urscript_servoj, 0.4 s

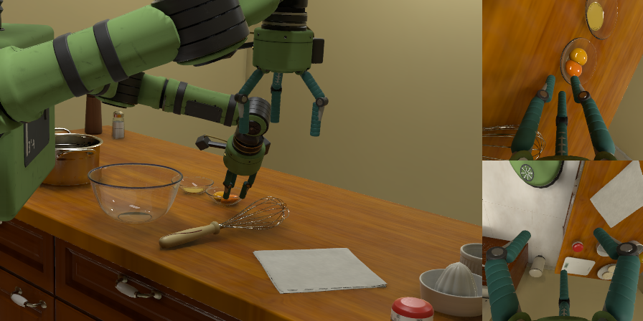R joints 112 6 -88 75 -70 100 -109, 464 34 1208, 0 0 -100, 0 100 0, 102. L joints 55 70 -65 76 49 -91 21, 427 614 950, -13 53 -84, -20 81 55, 30. Torso joints 806. Camera 362 -1074 1433, 4 97 -24, 100 -3 5
servoj([1.9550, 0.1038, -1.5293, 1.3085, -1.2187, 1.7426, -1.8986]) # right
rq_move(0) # right
servoj([0.9584, 1.2132, -1.1388, 1.3266, 0.8627, -1.5840, 0.3741]) # left
rq_move(180) # left
set_torso([0.806])

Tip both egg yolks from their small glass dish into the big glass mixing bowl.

servoj([0.9223, 1.1993, -1.1464, 1.2579, 0.8560, -1.5088, 0.3572]) # left
